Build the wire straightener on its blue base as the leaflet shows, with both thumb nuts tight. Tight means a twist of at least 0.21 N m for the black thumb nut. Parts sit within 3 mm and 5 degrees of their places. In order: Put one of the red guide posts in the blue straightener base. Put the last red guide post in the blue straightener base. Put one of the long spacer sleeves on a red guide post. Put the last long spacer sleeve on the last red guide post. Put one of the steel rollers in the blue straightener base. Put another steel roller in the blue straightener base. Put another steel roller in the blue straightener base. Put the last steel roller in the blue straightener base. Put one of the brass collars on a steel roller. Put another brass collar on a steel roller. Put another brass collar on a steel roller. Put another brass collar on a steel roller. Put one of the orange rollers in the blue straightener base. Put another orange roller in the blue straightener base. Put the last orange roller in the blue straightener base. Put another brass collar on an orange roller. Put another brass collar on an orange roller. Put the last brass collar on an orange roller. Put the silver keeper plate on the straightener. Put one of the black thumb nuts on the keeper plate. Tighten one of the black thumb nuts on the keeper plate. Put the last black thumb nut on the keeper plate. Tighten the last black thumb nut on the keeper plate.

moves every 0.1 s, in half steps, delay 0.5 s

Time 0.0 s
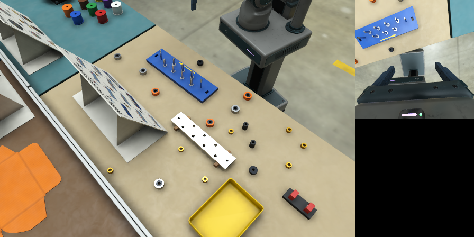C556 R497660508499600501449499586110e577574536

hold
B503500504
B509500516
B518501532
B527501548
R500500496 B535502559
B540502567
B543503573
B544503574
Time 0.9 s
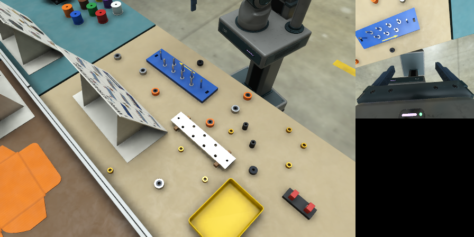C556 R497660505499600500447499585110e576574535

B542503572
B538503565
B533502555
B526501542
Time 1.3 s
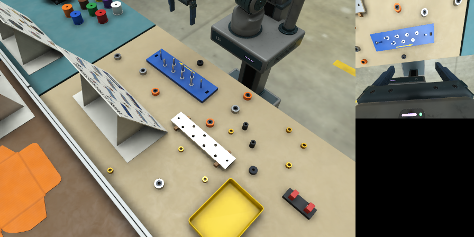C556 R493660479499600500433499574110e567574524

B517501526
B507501513
R500500504
hold
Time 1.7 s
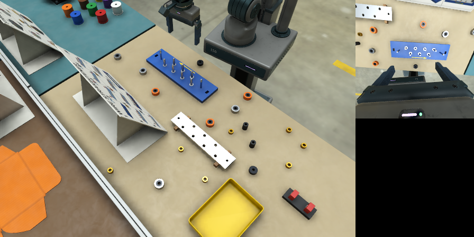C556 R495660450499600500419499559110e558574509

hold
hold
hold
R513488485502508498500 B500500500
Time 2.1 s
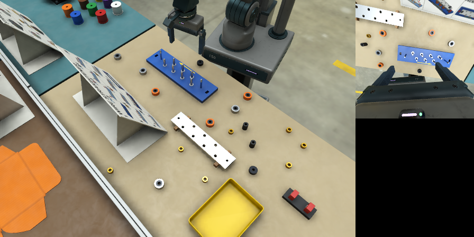C556 R497660440499600500415499553110e554574501

R527478465504520496460
R546478435507534491460
R562486414509544489460
R572494398511550489466
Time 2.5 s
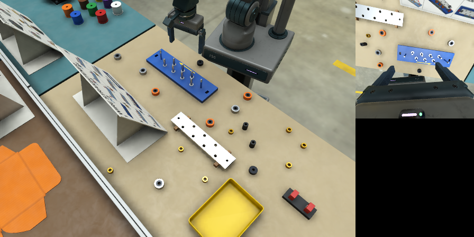C556 R496660440499600500415499553110e555574501

R578500396511552489500
R578504394509552487500
R576508394507550487500
R576512392505550485500
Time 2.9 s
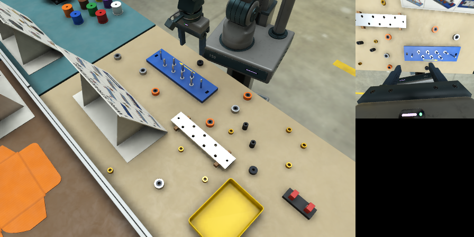C556 R503656431504600503426500567068e553574498

R576516392503550486500
R576518392503550486500
R576522392501550486500
R574526390499548486500
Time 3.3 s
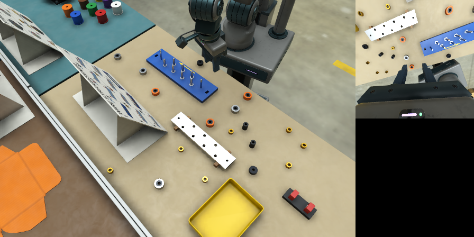C556 R520657408514599507456500590040e547576485

R572528391497548486500
R572532391497548486500
R572536393497546486500
R570542393495544488500
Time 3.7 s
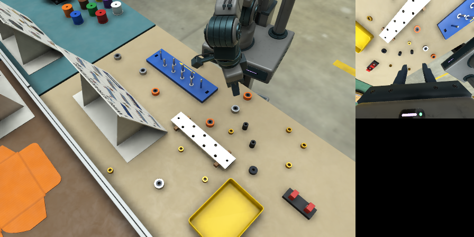C556 R536660386525597503490499600040e543581469

R566546395493544489500
R564552397493544491500
R560560398493542491500
R559568402491538491500
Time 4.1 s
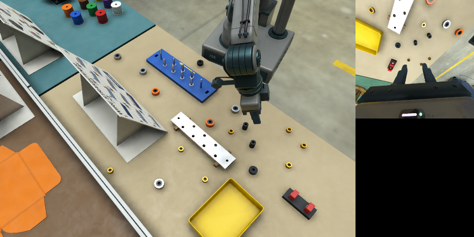C556 R551667363533594492525499597040e544589454

R553576406491536493500
R546584417491532495500
R539588430493528495500
R522578454494518497500
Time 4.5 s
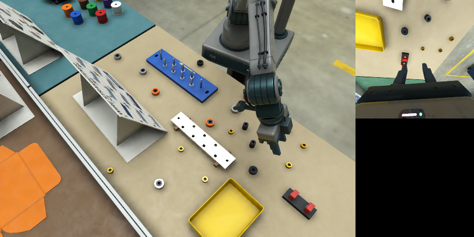C556 R566677342536591479553499585040e549598441

R510558477496510500500
R499530492
hold
hold
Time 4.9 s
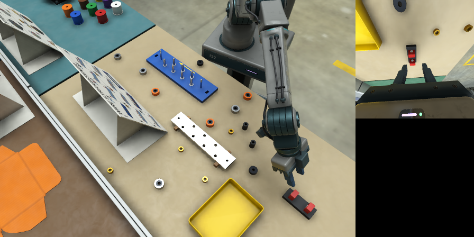C556 R578694323534588466572499570040e555611428

hold
R500500500
hold
R502506500500498500500
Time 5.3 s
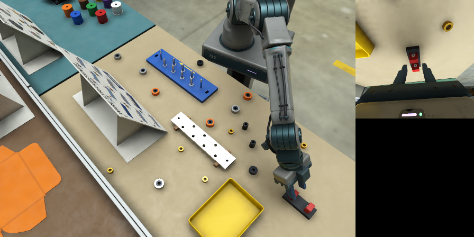C556 R580704319532587462576500565040e558619423

R504514500500496500500
R504524498500496500500
R502530498
R500526500
R500516502
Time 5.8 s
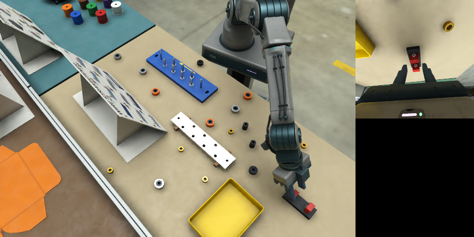C556 R580704319532587462576500565040e558619423

R498504500500498500460
hold
R500500500500500500500
hold
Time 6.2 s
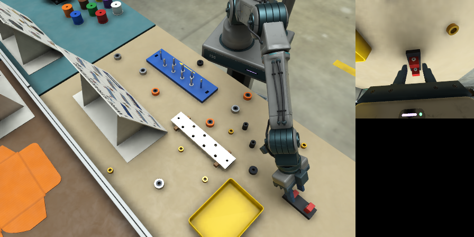C556 R581709318533587463574500567040e558622421

R500488500
R498468502
R500450518500488500500
R500446546500466500500
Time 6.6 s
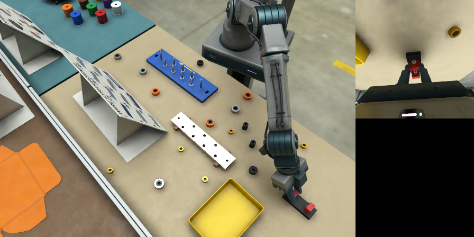C556 R581710319534587463574500567025e558623421

R495454573498446498500
R489466595500430498500
R482478608500420500500
R477486613500416500500
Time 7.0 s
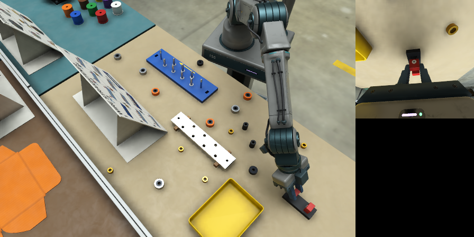C556 R581706319534587463574500568025e558622422

R471490613500416498500
R463492612502416500500
R459496611502416500500
R454496609502416500500
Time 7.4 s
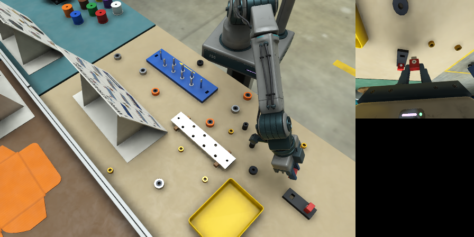C556 R579698335545587479541501591025e550613428

R450498609500416500500
R444500608500416500500e478482524
R442500606500416500500e480480526
R436500605502416500500
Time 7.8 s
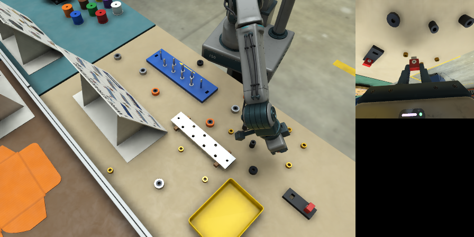C556 R573696358549587508482501598025e541608433

R434500603502416502500
R430502601500416502500
R425504598500418502500
R419506596500418500500
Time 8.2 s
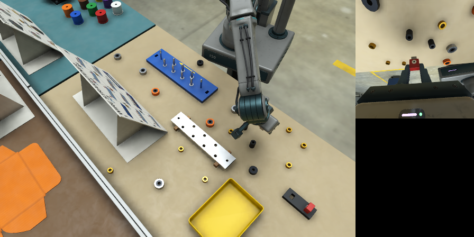C556 R562696380536587534430501571025e536604438

R415508593500416500500
R410510591500416502500
R410516585500420502500
R409524577500426502500
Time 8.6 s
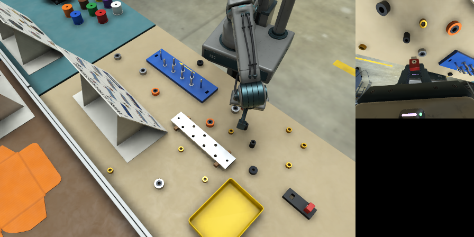C556 R548696401510587548402500519025e534598446

R425528558500442500500
R453530533500466500500
R475526514500484500500
R488518505
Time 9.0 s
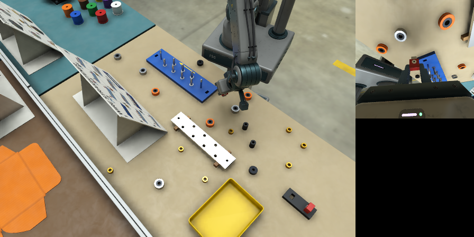C556 R530698420480587545408500461025e535589458

R494506503500496500500
hold
R500500500
hold
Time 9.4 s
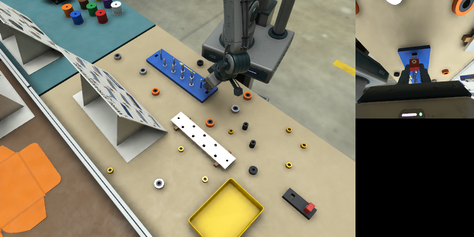C556 R517703430466587536427500432025e535584466

hold
R504500498
R506502495
R506506495
R502510498
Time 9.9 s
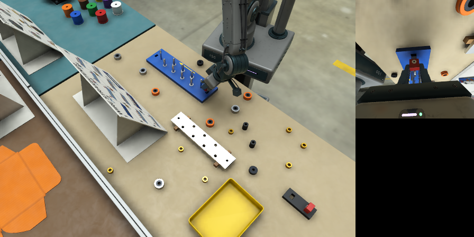C556 R516705431465587535429500430025e534585466

R500514500
R500514502500502500500
R502510500
hold
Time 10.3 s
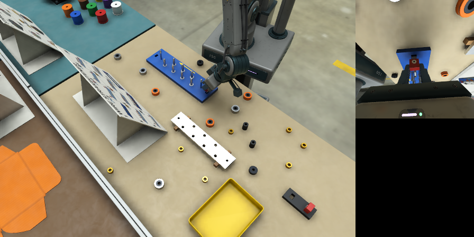C556 R517705430465587535429500430025e534585465

hold
hold
R500504500
R500510500e489506495
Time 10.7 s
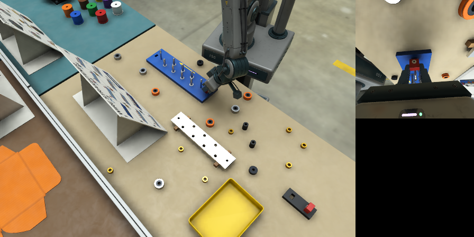C556 R517708430465587536428500430025e533587463

R500510500
R500506500500500500515
R500504500500500500506
hold
hold
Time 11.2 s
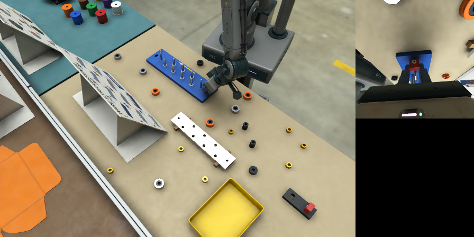C556 R517709430465587536428500430025e533587463

R500496500
R500476500
R502456498
R507450491500510500500
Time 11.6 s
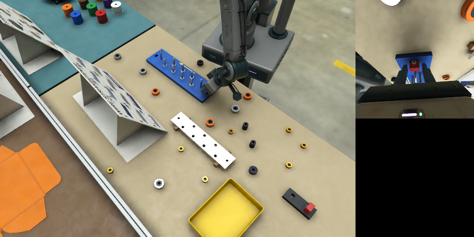C556 R517710430465587536428500430031e532588462

R516456476500524500509
R533468451500546500500
R553478426500568500500
R565488409502582500500
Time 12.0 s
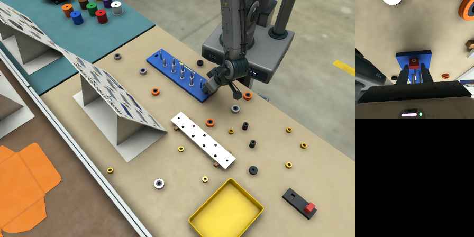C556 R517707430465587536428500430031e533587463

R567492403502586500500
R569494401500586500500
R570496399500584498500
R572498394500586498500
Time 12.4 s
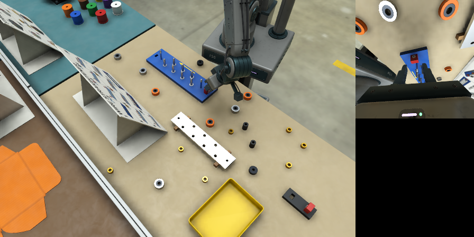C556 R522698423475587543414500449040e534586464

R570498391500586500500e495548448
R570498389500586500500
R569500385500586500500
R569502383500586500500
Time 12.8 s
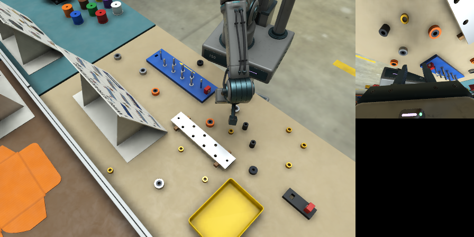C556 R536697403504587550400499509040e532596449

R569502381500588500500
R567502379498588498500
R566502377498588500500
R564504377500586500500
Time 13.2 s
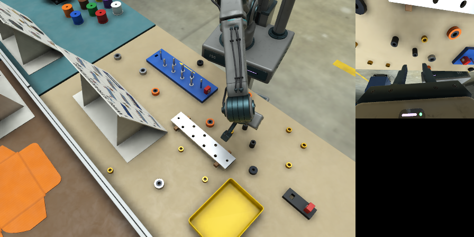C556 R551696380532587538424499565040e531606438

R564506375500586500500
R562508375498586500500
R560510376498586502500
R557516380498580502500
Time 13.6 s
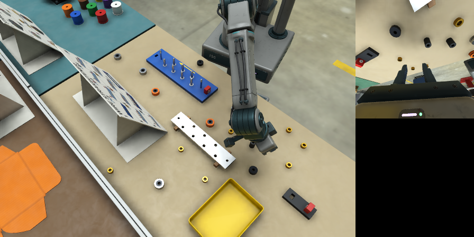C556 R566696355549587512476499597040e536612431

R550524391498572500500
R536530420498552500500
R521532452498532500500
R508520477498516502500
